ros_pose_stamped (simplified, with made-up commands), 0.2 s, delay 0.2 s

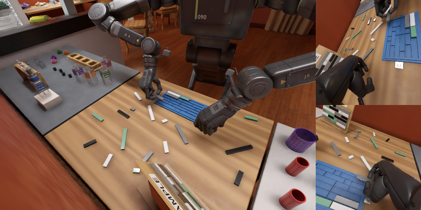R 326 -150 34, -7 36 -93, 95 -25 -17, 3, tips 18 33 107, 19 58 108, 7 44 65, -10 42 57, -22 41 52. L 416 111 34, -6 11 -99, -49 86 12, 10, tips 18 -29 106, 18 -64 108, 7 -43 74, -10 -41 66, -21 -39 60. Base. Camera 809 127 490, -64 -37 -67, -45 89 -6
right_pose: {position: {x: 0.3264, y: -0.1501, z: 0.0342}, orientation: {x: -0.785, y: -0.590, z: -0.082, w: 0.170}}
right_gripper: {position: 0.0028}
right_thumb: {thumb_x: 0.0176, thumb_y: 0.0333, thumb_z: 0.1065}
right_index: {index_x: 0.0187, index_y: 0.0578, index_z: 0.1083}
right_middle: {middle_x: 0.0067, middle_y: 0.0444, middle_z: 0.0647}
right_ring: {ring_x: -0.0097, ring_y: 0.0420, ring_z: 0.0574}
right_little: {little_x: -0.0217, little_y: 0.0408, little_z: 0.0525}
left_pose: {position: {x: 0.4163, y: 0.1114, z: 0.0338}, orientation: {x: 0.256, y: -0.965, z: -0.060, w: 0.016}}
left_gripper: {position: 0.0096}
left_thumb: {thumb_x: 0.0177, thumb_y: -0.0294, thumb_z: 0.1064}
left_index: {index_x: 0.0178, index_y: -0.0644, index_z: 0.1080}
left_middle: {middle_x: 0.0066, middle_y: -0.0435, middle_z: 0.0742}
left_ring: {ring_x: -0.0097, ring_y: -0.0406, ring_z: 0.0657}
left_little: {little_x: -0.0209, little_y: -0.0388, little_z: 0.0597}
base: {forward: 0.0000, left: 0.0000, turn_left: 0.000}

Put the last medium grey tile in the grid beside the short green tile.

right_pose: {position: {x: 0.3130, y: -0.0543, z: 0.0338}, orientation: {x: -0.776, y: -0.602, z: -0.070, w: 0.176}}
right_gripper: {position: 0.0000}
right_thumb: {thumb_x: 0.0179, thumb_y: 0.0358, thumb_z: 0.1045}
right_index: {index_x: 0.0193, index_y: 0.0529, index_z: 0.1060}
right_ring: {ring_x: -0.0097, ring_y: 0.0421, ring_z: 0.0572}
right_little: {little_x: -0.0214, little_y: 0.0408, little_z: 0.0525}
left_pose: {position: {x: 0.4848, y: 0.1753, z: 0.0343}, orientation: {x: 0.069, y: -0.996, z: -0.064, w: 0.005}}
left_gripper: {position: 0.0097}
left_thumb: {thumb_x: 0.0177, thumb_y: -0.0292, thumb_z: 0.1064}
left_index: {index_x: 0.0178, index_y: -0.0643, index_z: 0.1073}
left_middle: {middle_x: 0.0066, middle_y: -0.0435, middle_z: 0.0743}
left_ring: {ring_x: -0.0098, ring_y: -0.0406, ring_z: 0.0651}
left_little: {little_x: -0.0206, little_y: -0.0388, little_z: 0.0597}
base: {forward: -0.0001, left: 0.0000, turn_left: 0.000}
